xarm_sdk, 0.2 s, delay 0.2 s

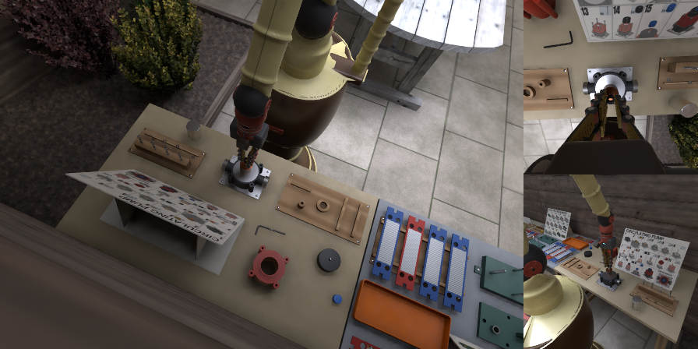R 425 -24 948, 0 0 -100, 0 -100 0, 15. Base. Camera 827 124 1756, -41 -9 -91, -39 92 8
arm.set_servo_cartesian([425.4, -24.4, 947.9, 179.8, -0.1, 0.1])
arm.set_gripper_position(96)
base.move(0.0, 0.0, 0.0)

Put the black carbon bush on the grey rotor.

arm.set_servo_cartesian([425.5, -23.5, 938.5, 179.8, -0.1, 0.1])
arm.set_gripper_position(54)
